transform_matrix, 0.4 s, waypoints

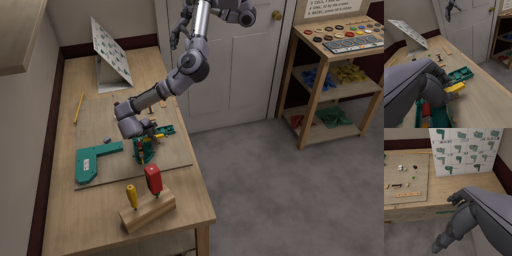R 222 -64 1049, -37 43 -82, 92 6 -39, 96, tips 15 -12 123, 26 105 124, 5 106 125, -16 106 122, -40 102 103. L 199 523 921, -30 -21 -93, -44 89 -6, 11, tips 15 -33 124, 22 -60 125, 5 -59 126, -12 -43 55, -28 -40 51. Base. Camera -216 1402 1846, 20 -71 -68, -97 -24 -4
right matrix: 0.120 0.921 -0.371 0.222 0.899 0.058 0.435 -0.064 0.422 -0.385 -0.821 1.049; gripper: 0.096; thumb: 0.015 -0.012 0.123; index: 0.026 0.105 0.124; middle: 0.005 0.106 0.125; ring: -0.016 0.106 0.122; little: -0.040 0.102 0.103
left matrix: -0.843 -0.442 -0.305 0.199 -0.392 0.895 -0.215 0.523 0.368 -0.062 -0.928 0.921; gripper: 0.011; thumb: 0.015 -0.033 0.124; index: 0.022 -0.060 0.125; middle: 0.005 -0.059 0.126; ring: -0.012 -0.043 0.055; little: -0.028 -0.040 0.051
base: 0.000 0.000 0.000

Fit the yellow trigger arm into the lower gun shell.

left matrix: -0.843 -0.443 -0.305 0.200 -0.392 0.895 -0.215 0.523 0.368 -0.062 -0.928 0.916; gripper: 0.000; thumb: 0.016 -0.053 0.116; index: 0.022 -0.051 0.123; middle: 0.005 -0.048 0.121
